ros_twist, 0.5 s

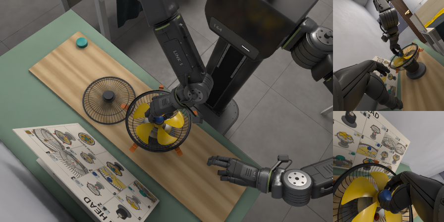R 469 -7 175, 0 0 -100, 76 -65 0, 24, tips 13 20 104, 20 57 105, 4 56 104, -9 36 47, -18 35 42. L 468 237 212, 14 -36 -92, -32 86 -39, 70, tips 13 2 105, 20 -80 105, 5 -80 106, -8 -34 55, -18 -33 50. Base. Camera 721 147 947, -34 -18 -92, -66 74 10

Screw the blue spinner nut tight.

right_twist: {linear: {x: 0.001, y: 0.001, z: -0.001}, angular: {x: 0.00, y: 0.00, z: 0.60}}
right_gripper: {position: 0.035}
right_thumb: {thumb_x: -0.001, thumb_y: -0.021, thumb_z: 0.002}
right_index: {index_x: 0.001, index_y: 0.015, index_z: 0.001}
right_middle: {middle_x: 0.000, middle_y: 0.014, middle_z: 0.001}
right_ring: {ring_x: 0.001, ring_y: -0.003, ring_z: 0.003}
right_little: {little_x: 0.000, little_y: -0.002, little_z: 0.003}
left_twist: {linear: {x: 0.000, y: 0.000, z: 0.000}, angular: {x: 0.00, y: 0.00, z: 0.00}}
left_gripper: {position: 0.069}
left_thumb: {thumb_x: 0.000, thumb_y: 0.000, thumb_z: 0.000}
left_index: {index_x: 0.000, index_y: 0.000, index_z: 0.000}
left_middle: {middle_x: 0.000, middle_y: 0.000, middle_z: 0.000}
left_ring: {ring_x: 0.000, ring_y: 0.000, ring_z: 0.000}
left_little: {little_x: 0.000, little_y: 0.000, little_z: 0.000}
cmd_vel: {linear: {x: 0.000, y: 0.000}, angular: {z: 0.000}}
